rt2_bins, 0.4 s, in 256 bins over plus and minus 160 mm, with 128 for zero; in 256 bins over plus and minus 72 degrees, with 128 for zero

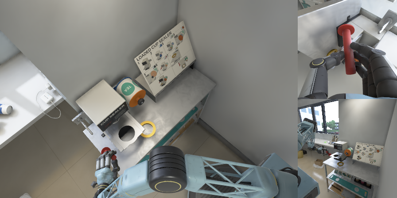R 701 463 162, 67 -57 -47, 63 11 77, 19, tips 0 -18 173, 30 16 176, 0 25 179, -30 11 175. Base. Camera 358 380 1281, 38 -24 -89, -65 -76 -7

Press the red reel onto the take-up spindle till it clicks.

0 133 128 135 147 116 110 248 128 128 129 128 128 128 128 127 128 128 129 129 128 128 128
